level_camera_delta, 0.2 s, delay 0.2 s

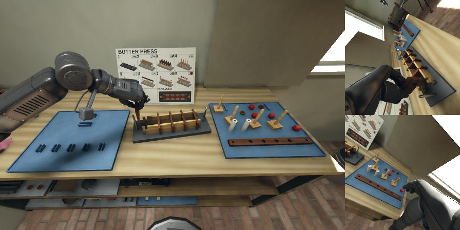R 462 238 172, 0 100 0, 10 0 100, 96, tips 15 -12 123, 21 106 124, 4 106 125, -13 107 122, -28 104 102. L -142 324 370, -7 91 42, -99 0 -15, 3, tips 15 -37 125, 24 -55 126, 7 -54 126, -10 -43 56, -22 -42 51. Base. Head 6 37. Camera 497, -1 72 70, 100 2 0

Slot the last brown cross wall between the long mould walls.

R500500500 L522549505500500500497t502484494i499507497m499509496r500500500l501501501 B500500500
